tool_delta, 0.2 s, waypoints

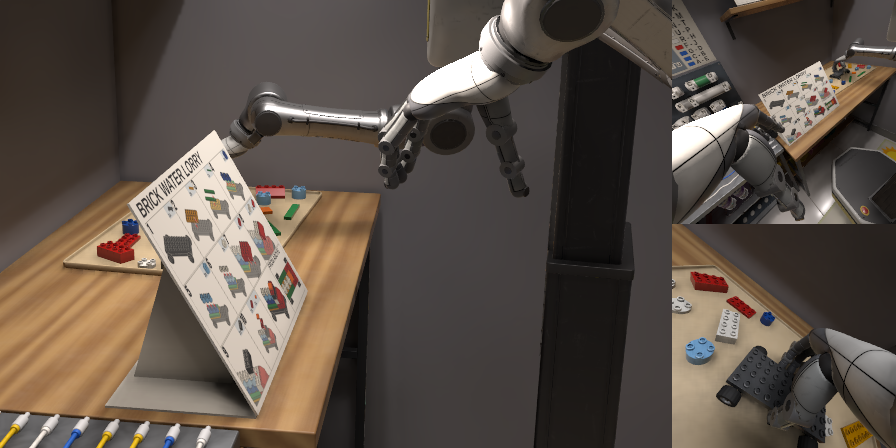R -235 540 1831, 0 100 0, -99 0 11, 59, tips 11 6 134, 25 81 135, 6 81 135, -11 81 131. L 128 234 928, 15 94 30, 90 0 -44, 104, tips 9 10 133, 25 -112 135, 6 -113 135, -11 -113 131. Base. Camera 578, 1 30 95, 100 -2 0

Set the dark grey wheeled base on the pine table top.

R500500497501501500486t501519499i499488498m500496499r500497499 L500500500501500500500i500500500 B500501501
